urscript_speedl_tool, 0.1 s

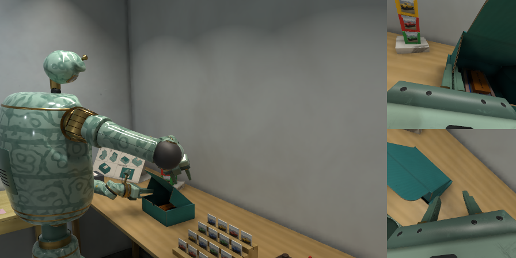R -54 477 1480, 26 82 50, 96 -28 -3, 53. L -221 601 1681, 80 23 56, 57 0 -82, 2. Base. Camera 1459, 0 17 99, 100 1 0

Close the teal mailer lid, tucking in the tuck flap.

speedl(in_tool([0.159, -0.050, -0.043, 0.58, -0.56, -0.75]), a=5) # right
rq_move(113) # right
speedl(in_tool([0.000, 0.000, 0.000, 0.00, 0.00, 0.00]), a=5) # left
rq_move(255) # left
set_base([0.000, 0.000, 0.00])
